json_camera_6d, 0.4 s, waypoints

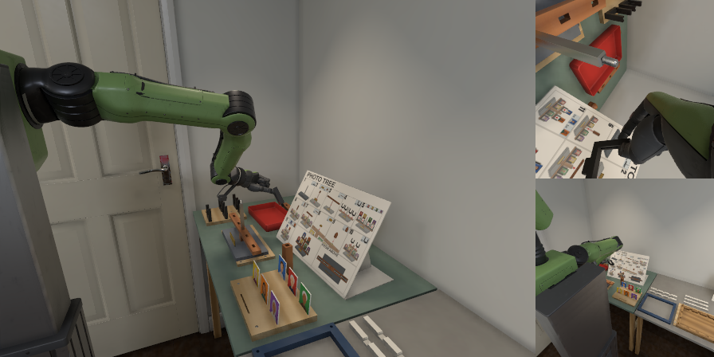R 21 50 1060, 93 37 3, 2 -14 99, 0, tips 11 39 124, 18 55 125, 7 43 66, -10 37 58. Base. Camera 558, -3 -96 -28
{"arm": {"position": [0.021, 0.050, 1.060], "rotation": [-0.370, 0.918, 0.140, 0.023, -0.142, 0.990], "gripper": 0.000, "thumb": [0.011, 0.039, 0.124], "index": [0.018, 0.055, 0.125], "middle": [0.007, 0.043, 0.066], "ring": [-0.010, 0.037, 0.058]}, "base": [0.000, 0.000, 0.000]}

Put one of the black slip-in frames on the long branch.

{"arm": {"position": [-0.107, 0.005, 1.115], "rotation": [-0.652, 0.725, 0.221, -0.130, -0.394, 0.910], "gripper": 0.000, "thumb": [0.017, 0.058, 0.117], "index": [0.020, 0.036, 0.117], "middle": [0.007, 0.043, 0.066], "ring": [-0.010, 0.037, 0.058]}, "base": [0.000, 0.000, 0.000]}
